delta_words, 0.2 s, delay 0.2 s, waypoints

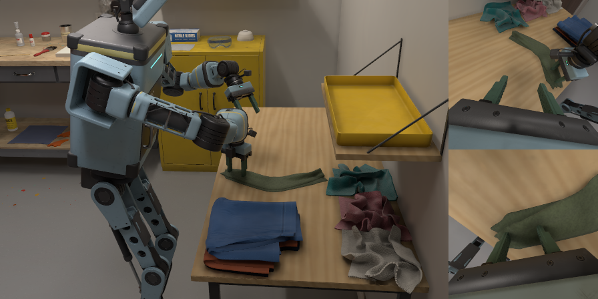R 15 896 1609, 0 100 0, 79 0 -61, 56. L 77 735 1808, 40 70 -59, -83 -1 -56, 63. Base. Camera 1717, -2 45 89, 100 4 0

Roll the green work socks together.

R down 7 tipaway 0 L right 0 B500500500
